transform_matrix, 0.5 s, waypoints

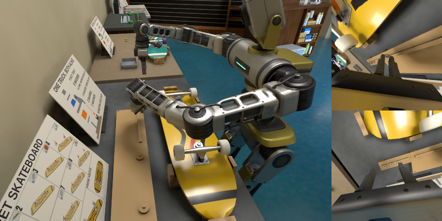R 460 -360 203, 0 0 -100, 9 100 0, 64. L 490 -122 108, -10 -57 -82, 76 49 -43, 12. Base. Camera 511 703 645, -13 -82 -56, -99 16 -1
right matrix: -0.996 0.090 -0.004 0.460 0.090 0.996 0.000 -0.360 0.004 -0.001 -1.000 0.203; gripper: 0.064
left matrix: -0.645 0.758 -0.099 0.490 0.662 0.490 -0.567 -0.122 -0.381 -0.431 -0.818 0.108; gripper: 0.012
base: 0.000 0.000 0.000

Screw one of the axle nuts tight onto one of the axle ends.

right matrix: -0.996 0.090 -0.004 0.460 0.090 0.996 -0.001 -0.360 0.004 -0.001 -1.000 0.203
left matrix: -0.825 0.415 -0.384 0.467 0.554 0.728 -0.404 0.011 0.112 -0.546 -0.830 0.129; gripper: 0.000
